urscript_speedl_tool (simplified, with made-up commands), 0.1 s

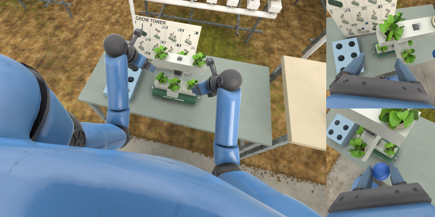R 165 619 409, -23 87 45, 89 0 45, 46. L -82 566 503, 33 85 42, 79 -1 -61, 86. Base. Camera 891, 0 90 44, 100 0 0

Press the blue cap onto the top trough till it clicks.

right: speedl(in_tool([0.207, -0.095, -0.055, 0.17, 0.01, -0.26]), a=5)
right: rq_move(156)
left: speedl(in_tool([0.000, 0.000, 0.000, 0.00, 0.00, 0.00]), a=5)
left: rq_move(23)
set_base([0.000, 0.000, 0.00])
